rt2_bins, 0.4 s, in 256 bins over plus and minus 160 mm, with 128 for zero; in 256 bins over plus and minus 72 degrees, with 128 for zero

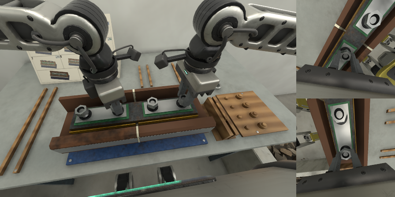R 312 -152 163, 0 0 -100, 100 9 0, 29. L 312 57 163, 0 0 -100, -94 -35 0, 29. Base. Head -8 53. Camera 114 -10 443, 60 -8 -79, -14 -99 0

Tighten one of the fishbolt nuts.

0 128 128 128 128 128 46 255 128 128 128 129 128 46 210 128 128 128 128 128
